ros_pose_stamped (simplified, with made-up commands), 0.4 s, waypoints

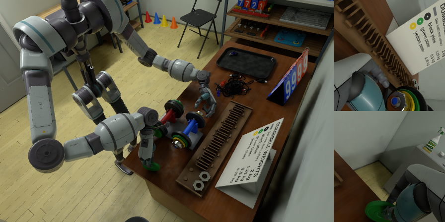R 547 -211 87, 3 -5 -100, 32 -95 5, 0, tips 22 49 153, 25 74 155, 9 56 78. L 612 226 86, 1 -100 -1, -84 -1 54, 42, tips 22 -15 153, 22 -101 155, 9 -54 93. Base. Camera 990 -549 1090, -42 50 -75, 82 56 -9
right_pose: {position: {x: 0.5475, y: -0.2112, z: 0.0871}, orientation: {x: 0.986, y: 0.164, z: 0.010, w: 0.025}}
right_gripper: {position: 0.0000}
right_thumb: {thumb_x: 0.0220, thumb_y: 0.0494, thumb_z: 0.1525}
right_index: {index_x: 0.0249, index_y: 0.0743, index_z: 0.1546}
right_middle: {middle_x: 0.0089, middle_y: 0.0562, middle_z: 0.0782}
left_pose: {position: {x: 0.6117, y: 0.2259, z: 0.0860}, orientation: {x: 0.625, y: -0.339, z: 0.342, w: 0.615}}
left_gripper: {position: 0.0423}
left_thumb: {thumb_x: 0.0217, thumb_y: -0.0149, thumb_z: 0.1534}
left_index: {index_x: 0.0216, index_y: -0.1008, index_z: 0.1547}
left_middle: {middle_x: 0.0088, middle_y: -0.0543, middle_z: 0.0928}
base: {forward: 0.0000, left: 0.0000, turn_left: 0.000}

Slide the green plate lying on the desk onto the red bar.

right_pose: {position: {x: 0.5472, y: -0.2095, z: 0.0871}, orientation: {x: 0.986, y: 0.164, z: 0.009, w: 0.034}}
right_thumb: {thumb_x: 0.0217, thumb_y: 0.0488, thumb_z: 0.1526}
right_index: {index_x: 0.0250, index_y: 0.0744, index_z: 0.1547}
right_middle: {middle_x: 0.0089, middle_y: 0.0556, middle_z: 0.0788}
left_pose: {position: {x: 0.6116, y: 0.2257, z: 0.0862}, orientation: {x: 0.625, y: -0.339, z: 0.342, w: 0.615}}
left_gripper: {position: 0.0427}
left_thumb: {thumb_x: 0.0217, thumb_y: -0.0150, thumb_z: 0.1534}
left_index: {index_x: 0.0216, index_y: -0.1010, index_z: 0.1547}
left_middle: {middle_x: 0.0088, middle_y: -0.0543, middle_z: 0.0929}
base: {forward: -0.0001, left: 0.0000, turn_left: 0.000}
